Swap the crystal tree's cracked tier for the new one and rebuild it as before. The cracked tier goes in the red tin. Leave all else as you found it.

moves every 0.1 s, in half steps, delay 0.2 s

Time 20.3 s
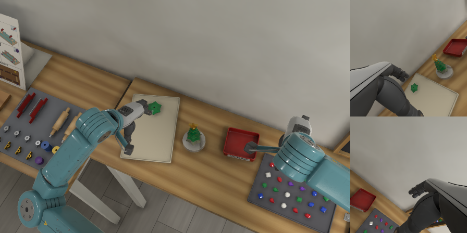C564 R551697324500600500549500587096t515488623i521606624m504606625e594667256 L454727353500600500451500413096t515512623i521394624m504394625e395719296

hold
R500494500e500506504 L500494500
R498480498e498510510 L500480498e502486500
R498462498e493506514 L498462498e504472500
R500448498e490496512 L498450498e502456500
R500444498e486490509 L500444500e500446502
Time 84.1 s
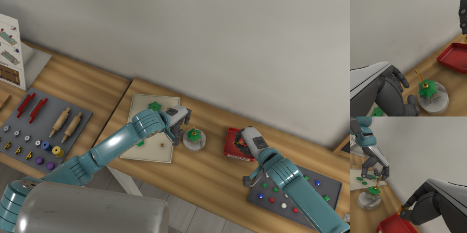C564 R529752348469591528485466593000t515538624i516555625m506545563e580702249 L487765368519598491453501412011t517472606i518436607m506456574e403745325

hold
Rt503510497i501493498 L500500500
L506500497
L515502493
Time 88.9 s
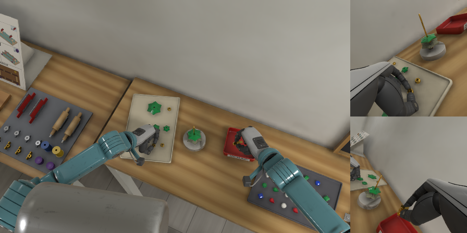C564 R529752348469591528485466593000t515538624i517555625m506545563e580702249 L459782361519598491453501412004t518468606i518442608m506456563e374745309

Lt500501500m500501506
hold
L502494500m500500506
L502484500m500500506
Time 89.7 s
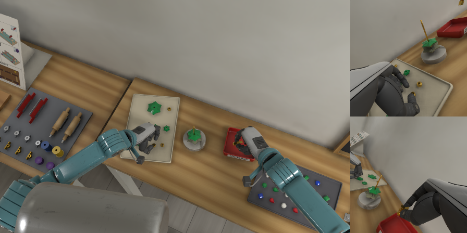C564 R529752348469591528485466593000t515538624i517555625m506545563e580702249 L460777361519598491453502412009t518470607i517435608m506457573e375745310

L575476519t498511501i499488499
L590478524500498500500t498508500
L588480524
L575482521502498500500t500502499
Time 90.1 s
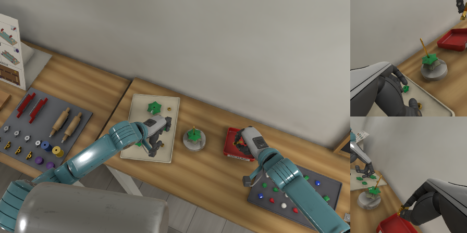C564 R529752348469591528485466593000t515538624i517555625m506545563e580702249 L472771364519598491453501412025t516481607i516425607m506457574e385746316

L554488515
L534492508
L517496503
L506498501
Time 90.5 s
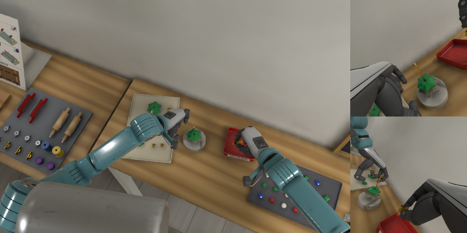C564 R530752348469591528485466593000t515538624i517555625m506545563e580702249 L486768368519598492454502411029t516483607i516422607m506457574e402746321

hold
hold
L506500497
L513500494500498500500e509498502
L526502487
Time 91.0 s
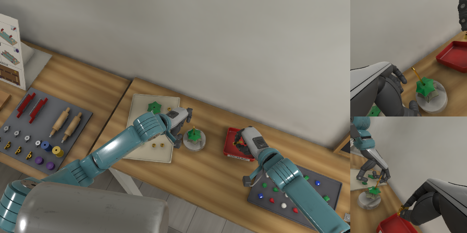C564 R529752348469591528485466593000t515538624i517555625m506545563e580702249 L487767368519598492454502411029t516483607i516422607m506457574e404746322

L533504482
L532508484500498500500e522500498
L522512488e511496504
L511514494e499496508
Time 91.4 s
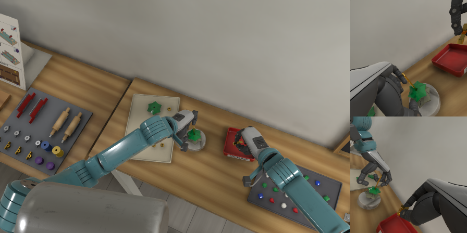C564 R530752349469591528485466593000t515538624i517555625m506545563e580702249 L493768365519598492455502411029t516483607i516422607m506457574e407746322

L504516499t500498500i500503501e493496507
Lt500495500i500505501e495498505
L500504500i500505500
Lt501496500i501505500
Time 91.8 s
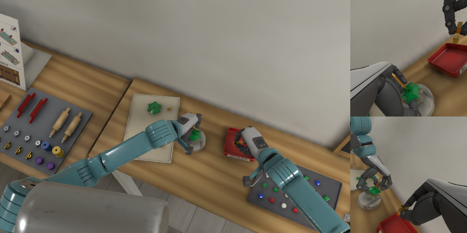C564 R529752349469591528485466593000t515538624i517555625m506545563e580702249 L495771364519598493455502410027t516483607i516424608m506457574e408745323

Lt501502500i501505500
R500500500 Lt500502500i500501500
Lt500499499i500502499m500500499
Lt500496499i500503498m500500497
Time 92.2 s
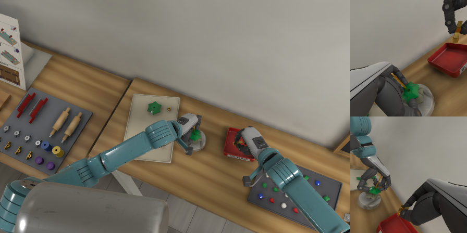C564 R529752348469591528485466593000t515538624i517555625m506545563e580702249 L495771364519598493455502410022t517481607i517429608m506457574e408745323

Lt500495499i500504498
Lt500494499i501506498m500500497
L500496500m500500497
L500488500m500500497
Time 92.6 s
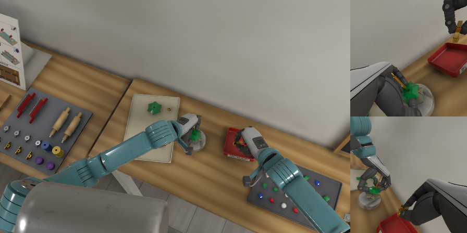C564 R529752348469591528485466593000t515538624i517555625m506545563e580702249 L495771364519598493455502411021t516479606i517430607m506457571e408745323

L500472500i501506499m500500497
L500454500t501495499m500500497
L500440500m500500497
L500430500t501496499i501505499m500500497
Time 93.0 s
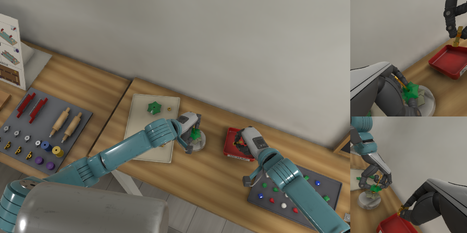C564 R529752348469591528485466593000t515538624i517555625m506545563e580702249 L495767364519598493455502410020t516478607i517430608m507457568e408745323

L500428500
L498430502t500497499m500499500e516476532
L487442506e501474536
L472462515e483482528
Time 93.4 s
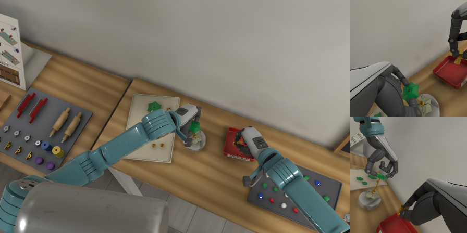C564 R529752348469591528485466593000t515538624i517555625m506545563e580702249 L495753364520598493455502411020t517478607i517430608m507457565e412742327

L453482523i500505498m500500502
L434498530
L420516531
L412532529
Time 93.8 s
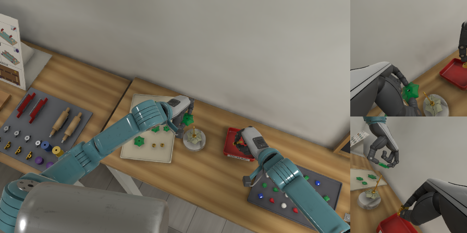C564 R529752348469591528485466593000t515538624i517555625m506545563e580702249 L488746367519598493455502410020t517478607i517430608m507456566e409738333

L409546525500502500500
L411552523
L412556520498502500500
L412556518498502500500
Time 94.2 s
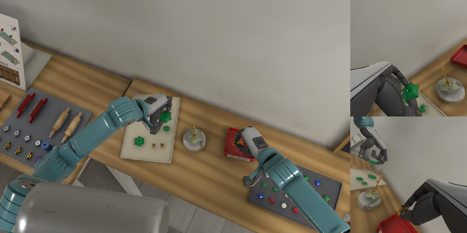C564 R529752348469591528485466593000t515538624i517555625m506545563e580702249 L470753373519598492455502411020t517478607i517430608m506456567e392740330

L414556518500504500500
L420552519
L436554516
L457562510
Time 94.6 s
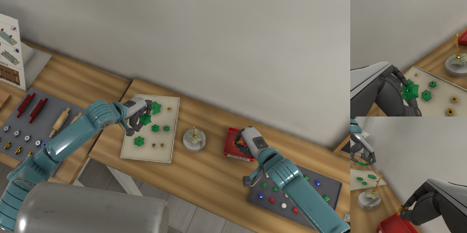C564 R529752348469591528485466593000t515538624i517555625m506545563e580702249 L452765377519598492453502412020t517478607i517430608m506456567e373738323

L478562504500500502500
L492554501
L498542500
L500528500
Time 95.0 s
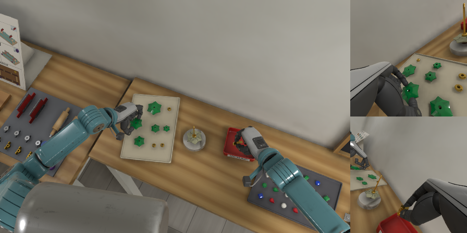C564 R529752348469591528485466593000t515538624i517555625m506545563e580702249 L444777379519598492452502412020t517478607i517430608m506456567e366737317

L502514500t500499499i501503499
Lt499500500i500501500
Lt500501500i500499500
Lt500502500i500498500
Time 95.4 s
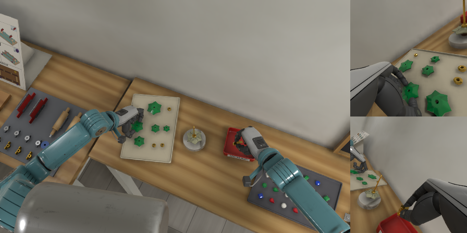C564 R529752348469591528485466593000t515538624i517555625m506545563e580702249 L444782379519598492453502412020t517478607i517430608m506456567e367738316

Lt500503500i500497500
L500500500t499503500i499497500
Lt499504500i499495499m500500503
Rt502509498 Lt499502500m500500505
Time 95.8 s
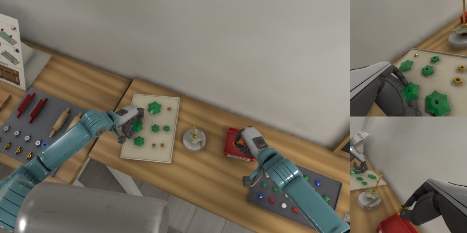C564 R529752348469591528485466593000t515538624i517555625m506545563e580702249 L444782379519598492453502412024t517481607i517427609m506456567e367738316

Lt500501500m500500505
L500492500m500500504
L500484500
L502470500m500500502
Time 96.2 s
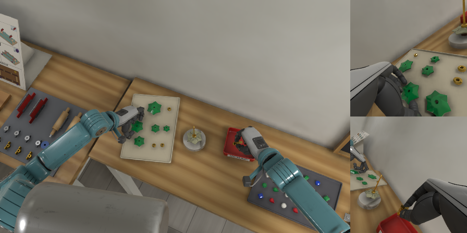C564 R529752348469591528485466593000t516538624i517555625m506545563e580702249 L444782379519598492453502412028t516483607i516423608m506456572e367738316

L510460498t500497500i500502500
L525462493500500498500t501491499i501508500
L543474490t501490500i501509500
L564484484500500498500t500498499i500502499m500500499
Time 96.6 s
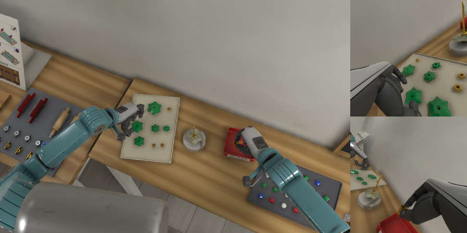C564 R529752348469591528485466593000t516538625i517555625m506545563e580702249 L445775379519598492453502412027t516482607i516424608m506456574e367737317

L582490481497500496500t500504500i500501500m499500500
L593490477t501500500i500505500
L597490476497500496500t501494500i501504500m500500501
L597490476t500496500i500505500
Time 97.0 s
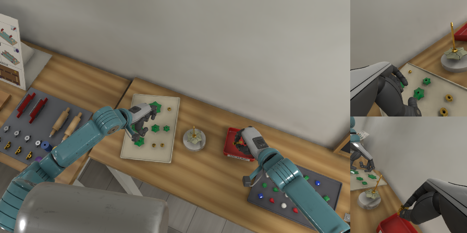C564 R529752348469591528485466593000t516538625i517555625m506545563e580702249 L459772375521597491453502412020t517478606i517429607m506456574e376741319

L591492477500502498500t500496500i500502500
L578492480500502498500
L562494484499500496500t500498500
L543496490t500501499i500503499m500500499
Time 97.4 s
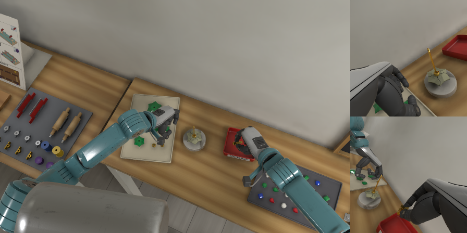C564 R530752348469591528485466593000t516538625i517555625m506545563e580702249 L479770370522597490452501412012t517473607i517434608m506456575e393745321

L526498495t500501500i500501500m500500499
L511500496t500500499i500501500
Lt500499500i500499500m500500501
Li500499500m500500501
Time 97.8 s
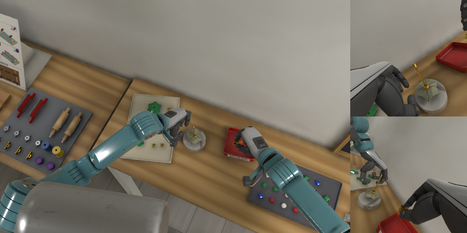C564 R529752348469591528485466593000t516538625i517555625m506545563e580702249 L487769368524597489452502412011t517473606i518436607m506456574e401746322

L500500500
hold
L504500499
L509500496
L519502490
L530502484
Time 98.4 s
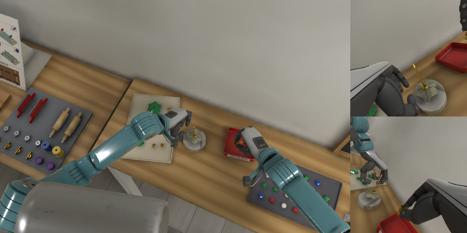C564 R529752348469591528485466593000t516538625i517555625m506545563e580702249 L488769368524597489452502412011t517471606i518435607m506456574e402746321

L533504482
L528510485
L517514491
L507516495
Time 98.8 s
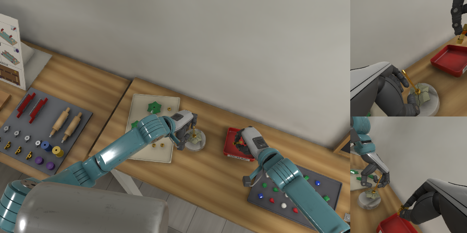C564 R529752348469591528485466593000t516538625i517555625m506545563e580702249 L493770365524597489452502412011t517471606i518435607m506456574e406747320

L502514498t500495500i500505500
L500510500
hold
Li501505500
